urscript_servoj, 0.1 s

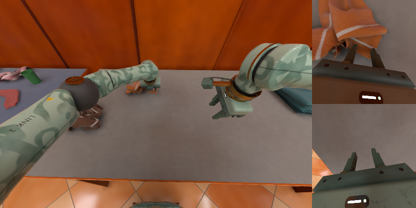R joints 120 58 -94 134 119 -105 20, 459 -218 914, 27 0 -96, 96 -2 27, 44. L joints 100 -1 -101 43 93 -71 69, 741 30 777, 43 -1 -90, -3 -100 0, 42. Torso joints 185. Base. Head 0 48. Camera 217 0 1215, 67 0 -74, 0 -100 0
servoj([2.0963, 1.0086, -1.6401, 2.3300, 2.0775, -1.8296, 0.3450]) # right
rq_move(154) # right
servoj([1.7388, -0.0191, -1.7557, 0.7426, 1.6284, -1.2338, 1.2033]) # left
rq_move(158) # left
set_torso([0.185])
set_base([0.000, 0.000, 0.0000])
set_head([-0.0006, 0.8352])

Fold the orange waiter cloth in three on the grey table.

servoj([2.0963, 1.0080, -1.6399, 2.3285, 2.0782, -1.8297, 0.3441]) # right
servoj([1.7344, -0.0204, -1.7561, 0.7358, 1.6265, -1.2288, 1.1973]) # left
rq_move(167) # left
